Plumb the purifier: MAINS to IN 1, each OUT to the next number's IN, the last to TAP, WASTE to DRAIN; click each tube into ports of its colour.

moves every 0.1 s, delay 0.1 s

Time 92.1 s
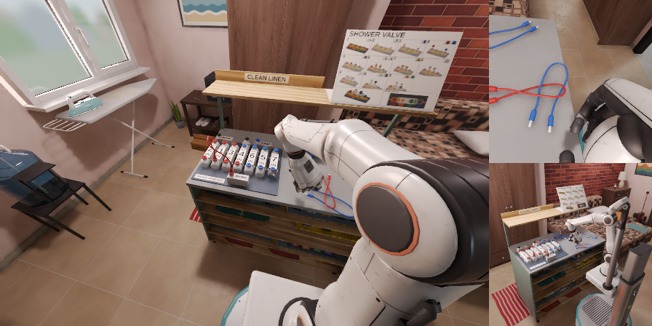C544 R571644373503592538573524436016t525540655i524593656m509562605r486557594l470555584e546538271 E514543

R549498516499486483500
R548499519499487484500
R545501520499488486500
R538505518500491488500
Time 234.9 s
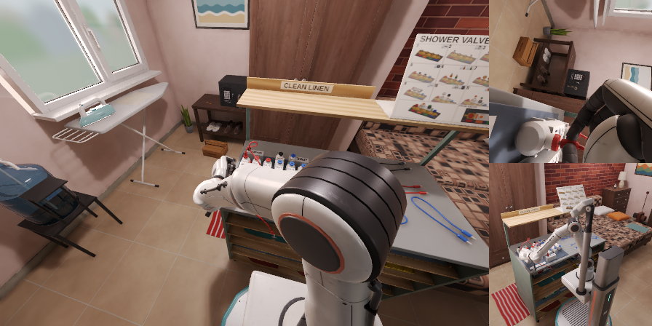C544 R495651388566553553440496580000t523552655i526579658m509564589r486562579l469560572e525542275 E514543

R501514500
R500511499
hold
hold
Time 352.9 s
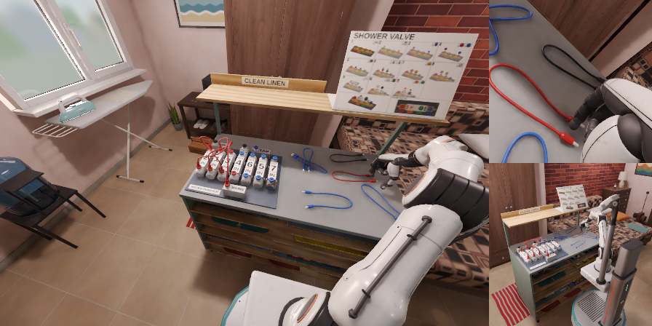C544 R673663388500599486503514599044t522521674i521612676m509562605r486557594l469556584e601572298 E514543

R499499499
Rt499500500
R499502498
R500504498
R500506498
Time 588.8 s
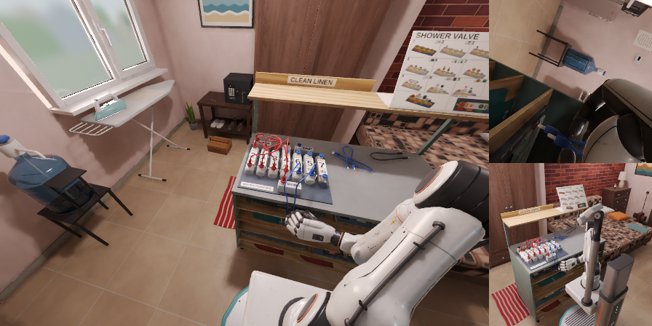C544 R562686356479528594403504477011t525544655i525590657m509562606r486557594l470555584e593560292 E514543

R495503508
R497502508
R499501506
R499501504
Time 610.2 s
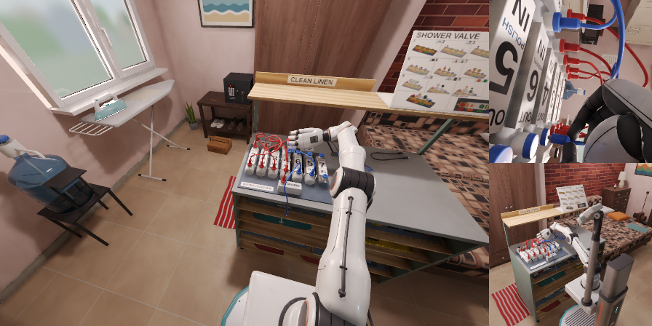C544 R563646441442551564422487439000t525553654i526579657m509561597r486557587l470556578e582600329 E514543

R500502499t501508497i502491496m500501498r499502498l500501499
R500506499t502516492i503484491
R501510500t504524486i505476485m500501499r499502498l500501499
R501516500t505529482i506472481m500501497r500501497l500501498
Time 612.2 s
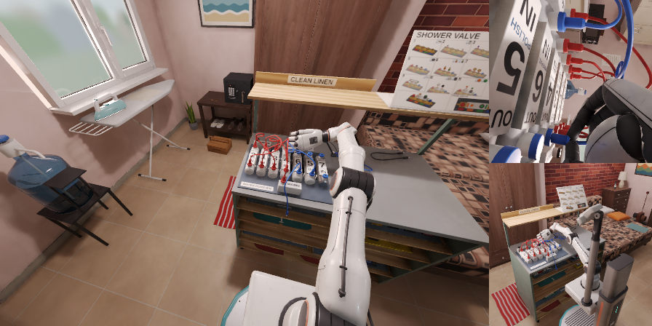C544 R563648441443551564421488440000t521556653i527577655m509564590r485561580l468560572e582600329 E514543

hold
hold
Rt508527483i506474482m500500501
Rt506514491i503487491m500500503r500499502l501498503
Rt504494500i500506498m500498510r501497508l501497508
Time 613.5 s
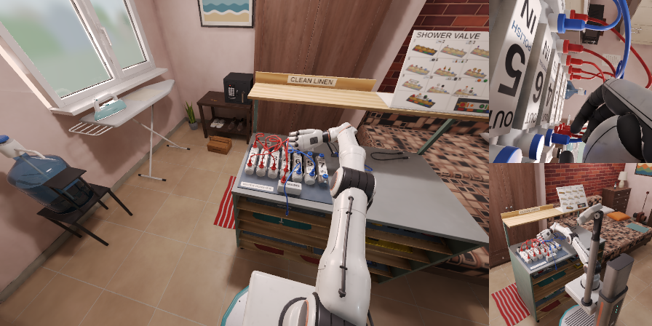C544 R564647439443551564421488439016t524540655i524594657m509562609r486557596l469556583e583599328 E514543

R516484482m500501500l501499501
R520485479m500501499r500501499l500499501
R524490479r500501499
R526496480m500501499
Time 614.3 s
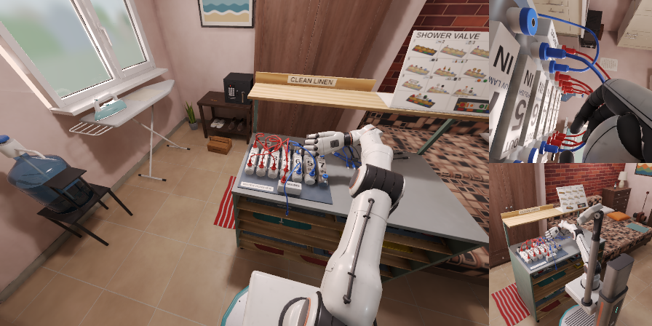C544 R583642426443550565421488440016t524540655i524593657m509562606r486557594l469555584e590590321 E514543

R512500491
hold
hold
hold
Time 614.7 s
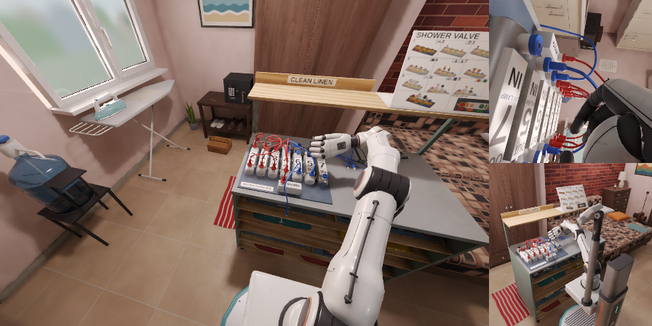C544 R587642423442550564421488439016t524540655i524593657m509562606r486557594l469555584e593591319 E514543

hold
R511499492
R522499485
R528499481
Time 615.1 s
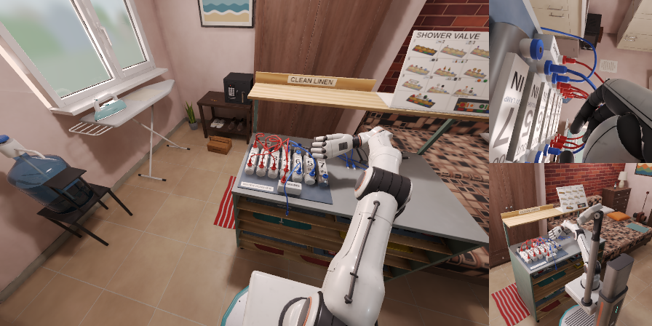C544 R590642421443550564421488439016t524540655i524593657m509562606r486557594l469556584e593591319 E514543

R527500482
R526500482
R526500482
R527499482
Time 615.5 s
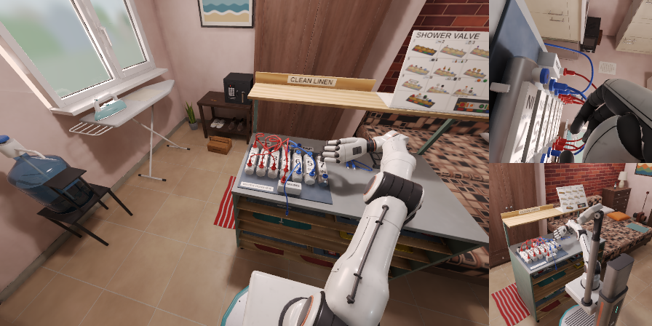C544 R604642412442550565421488439016t524540655i524593657m509562606r486557594l469556584e600593315 E514543

R526500483
R523500484
R518500487
R510499492
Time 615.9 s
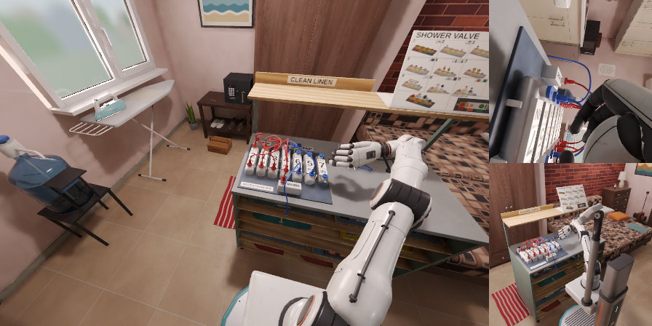C544 R613642406442550565421488439016t524540655i524593657m509562605r486557594l469556584e604597313 E514543

hold
hold
hold
hold
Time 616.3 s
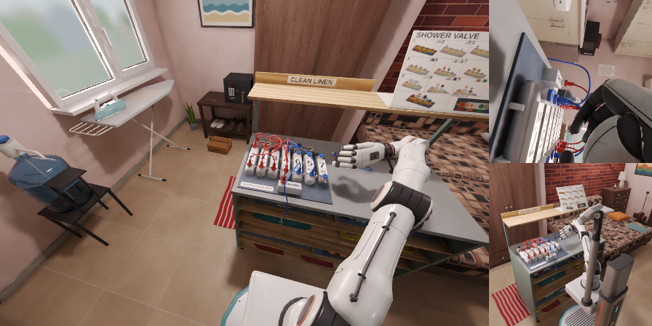C544 R615642405442550564421488439016t524540655i524593657m509562605r486557594l469556584e606599312 E514543

hold
R498499499
hold
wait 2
R498498496504498498500
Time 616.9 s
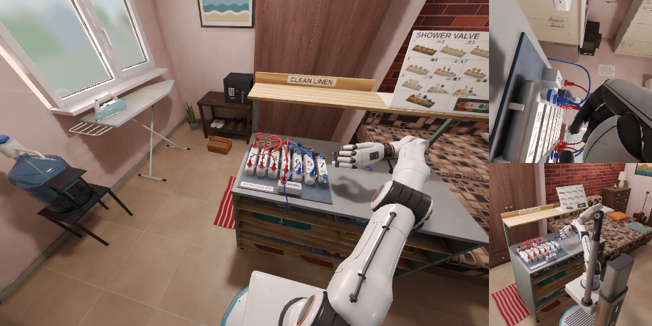C544 R615642405442550564422488439016t524540655i524593657m509562605r486557594l469556584e606598312 E514543

R498498494509497497500
R498498493511496496500
R498498493512495496500
R497498492517493494500
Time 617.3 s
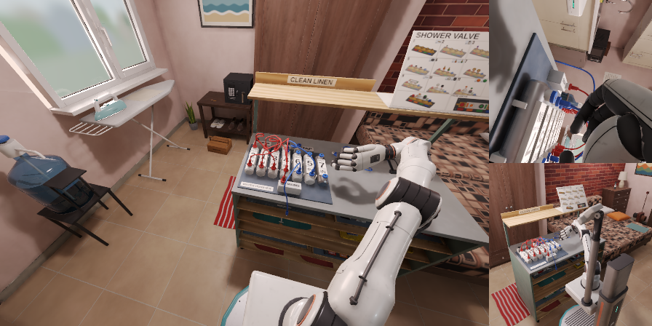C544 R614641403441543568425501434016t524540655i524593657m509562605r486557594l469556584e604591310 E514543

R496498490522490492500
R496498489525488491500
R497498489525488491500
R498499490525488491500
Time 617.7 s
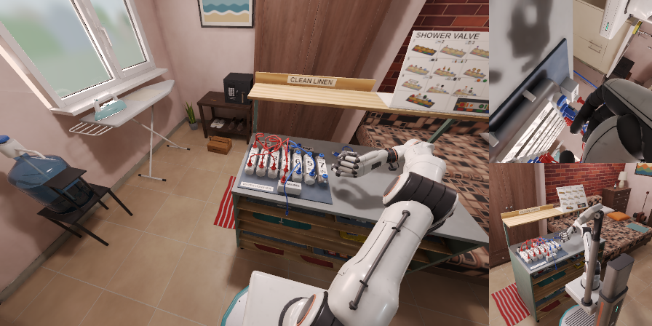C544 R613640400435527571436531430016t524540655i524593657m509562605r486557594l469556584e603584307 E514543

R498498491525488491500
R497499492525487491500
R497498492525487491500
R498499493525487491500
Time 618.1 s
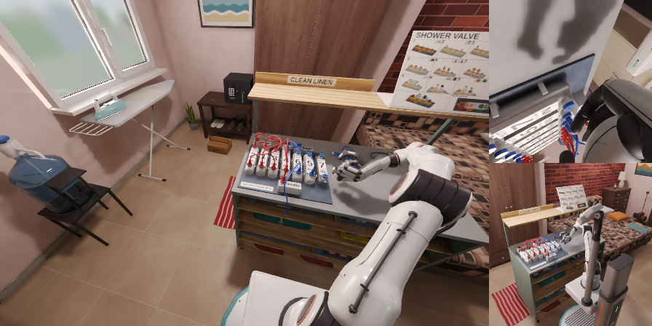C544 R611639396424509564455564438016t524540655i524593657m509562605r486557594l469556584e601578304 E514543

R498498493524487491500
R497499494524487491500
R497498494524487491500
R497498495524486490500
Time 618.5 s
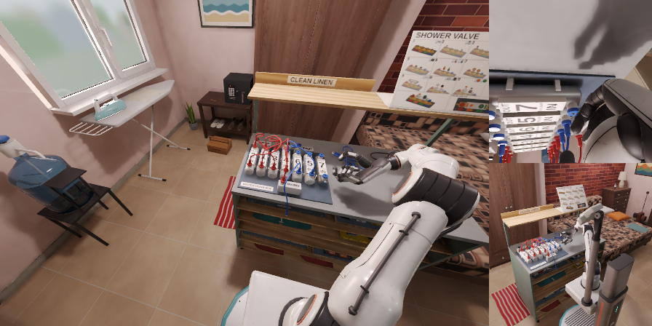C544 R610638392412497547477590464016t524540655i524593657m509562605r486557594l469556584e601575302 E514543

R497498497523486490500
R496498501523486490500
R496499504523486491500
R497499506524485491500
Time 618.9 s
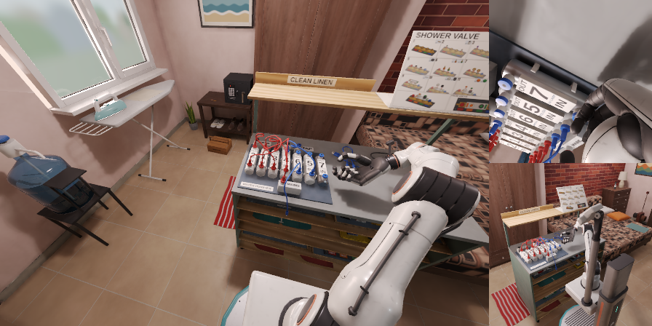C544 R608638391404497527494599491016t524540655i524593657m509562605r486557594l469556584e600575302 E514543

R499499506524485490500
R500499506523486490500
R499499507523485490500
R499499507522485490500
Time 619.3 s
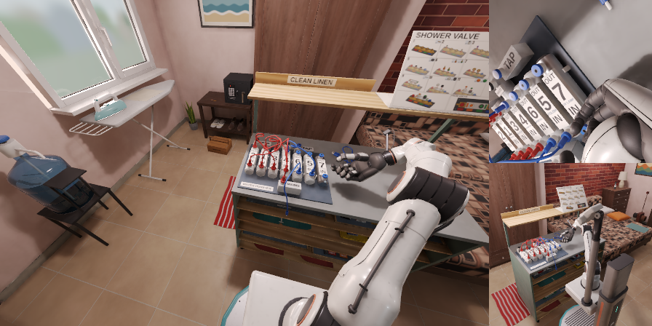C544 R608639393400506501506595530016t524540655i524593657m509562605r486557594l469555584e600578305 E514543

R499499507522485490500
R500499507523485489500
R500499507522485489500
R500498507521484489500
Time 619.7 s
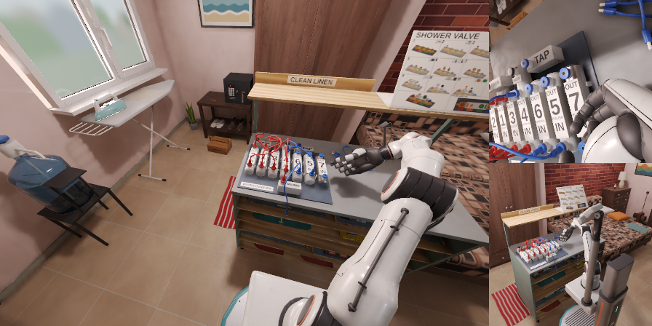C544 R608640395405525482509578562016t524540655i524593657m509562605r486557594l469555584e599580308 E514543

R499499507522484489500
R499498507522483489500
R500498506521484489500
R500499506520484488500
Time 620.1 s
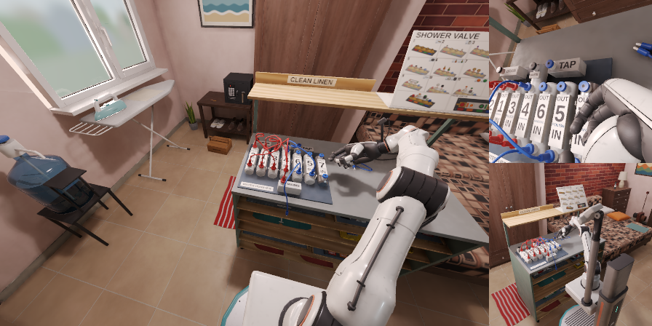C544 R609641398417548470500553585016t524540655i524593657m509562605r486557594l469555584e598581309 E514543

R499498506520483488500
R499498507520483488500
R499498507520483487500
R499498506520483487500
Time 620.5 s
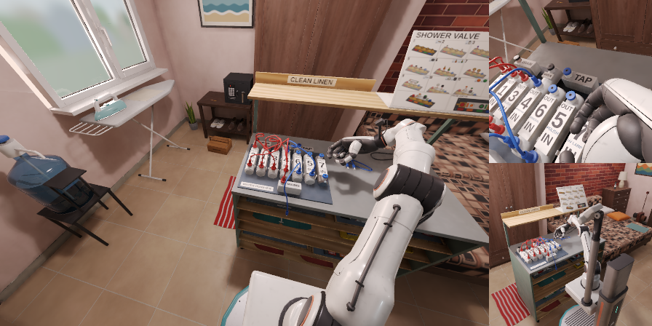C544 R610642401437571468483527595016t524540655i524593657m509562605r486557594l469555584e595579310 E514543

R499498506519483486500
R499499506519482486500
R499498507519482486500
R500499506518482485500
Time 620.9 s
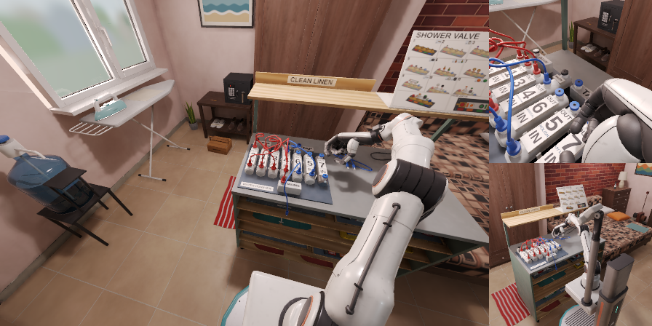C544 R612643404458587476463508593016t524540655i524593657m509562605r486557594l469555584e593575309 E514543

R499498507518482485500
R498498507517482485500
R499499507517482484500
R499499507517482484500
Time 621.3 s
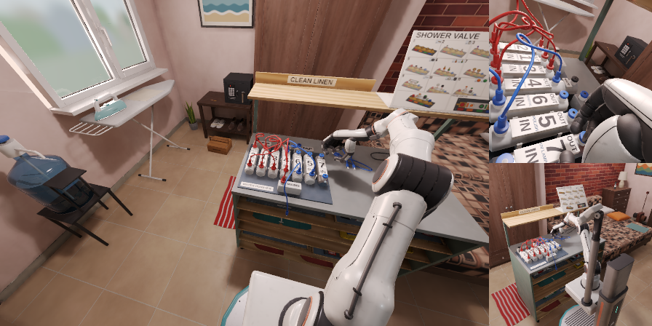C544 R613643409484598492439496579016t524540655i524593657m509562605r486557594l469555584e588569307 E514543

R499499508516482484500
R500500509515482483500
R500501509514483484500
R500500505509490490500
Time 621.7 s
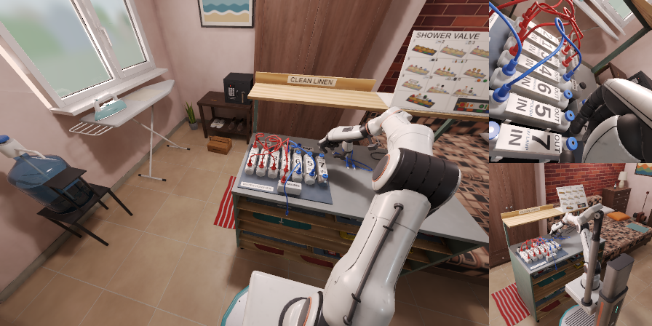C544 R614643414508599515419497559016t524540655i524593657m509562605r486557594l469555584e583564305 E514543

hold
R500498500501499500500
hold
hold
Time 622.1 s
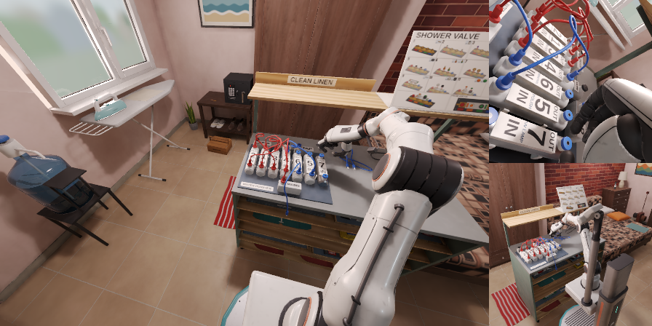C544 R615643416512597521415499553016t524540655i524593657m509562605r486557594l469555584e582562304 E514543

hold
B501494500
B503483500
B505469500
B507458499
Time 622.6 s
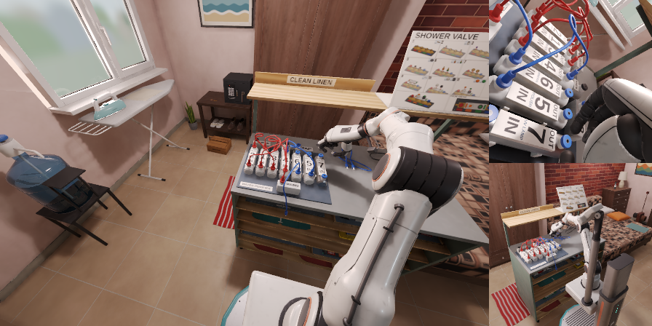C544 R615643416512597521415499553016t524540655i524593657m509562605r486557594l469555584e583562304 E514543

R502500498 B508449499
B509443499
B510438499
B511437499
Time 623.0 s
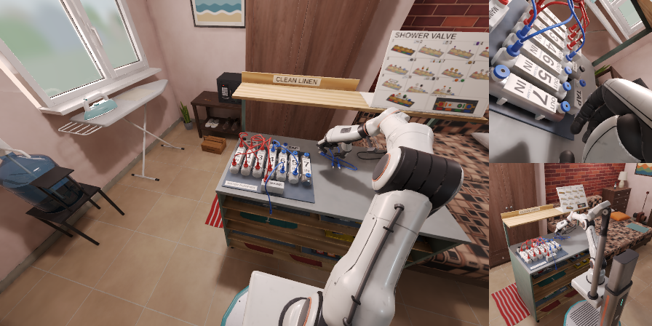C544 R615643416512597521415499553016t524540655i524593657m509562605r486557594l469555584e585562303 E514543

B511436499
B510439499
B509446499
B508454499
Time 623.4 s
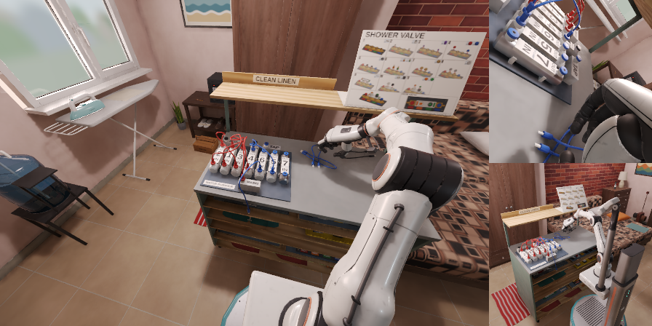C544 R614644416512597521415498553016t524540655i524593657m509562605r486557594l469555584e584562303 E514543

B506464499
B504475499
B502487500
hold
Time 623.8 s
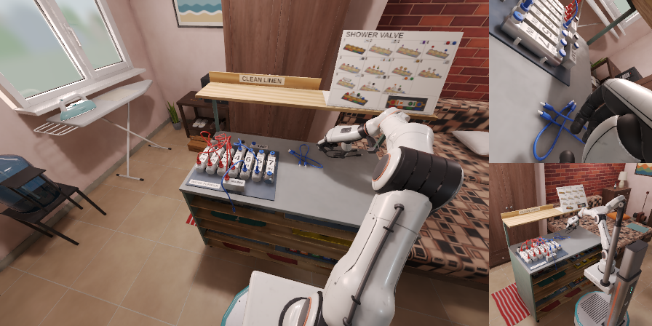C544 R614644416511597521415498553016t524540655i524593657m509562605r486557594l469555584e582562304 E513543

hold
hold
hold
hold
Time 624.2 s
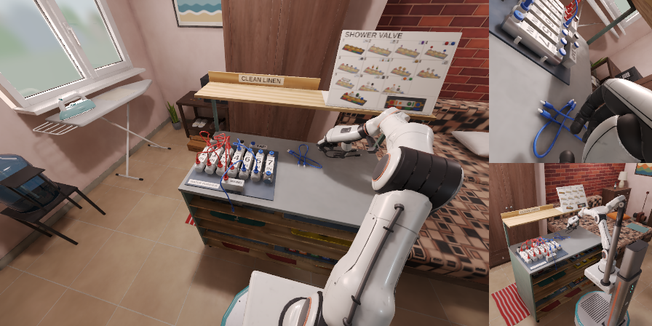C544 R615643416512597521415499553016t524540655i524593657m509562605r486557594l469555584e582562304 E514543

hold
R498500500t500499500
R492502502t499494500i499506500
R483506505t498489506i498511506
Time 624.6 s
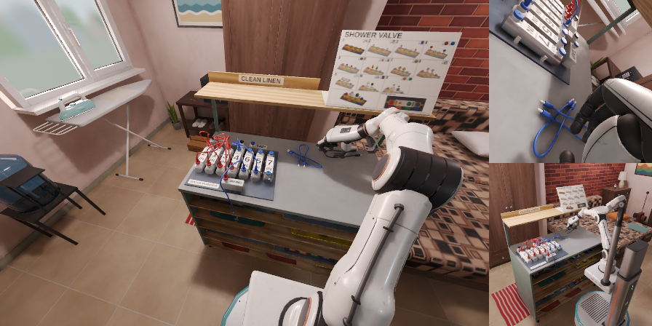C544 R613644416512597521415499553018t524539655i524594657m509562605r486557594l469555584e581562304 E514543

R474509509t495486514i497516516
R467512512500499499500t498486518i498509516
R463514514498493496500t500492513i500504510
R461516514497487494500t501495506i500502503
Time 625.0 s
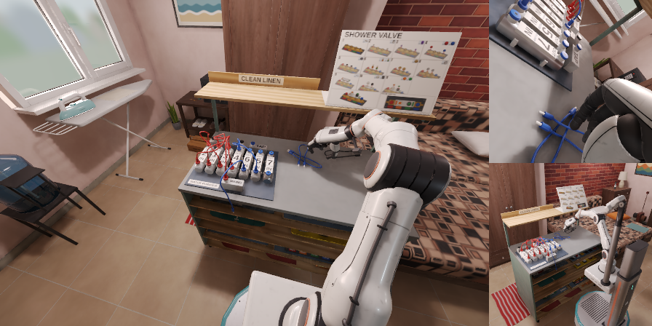C544 R602649421513597521414500552042t521522671i521609673m509562605r486557594l469555584e578561305 E514543

R466517513497484492500t500495502i500503501
R473516510498485493500t499500500
R484517505498489495500t500502499
R494518501499494497500
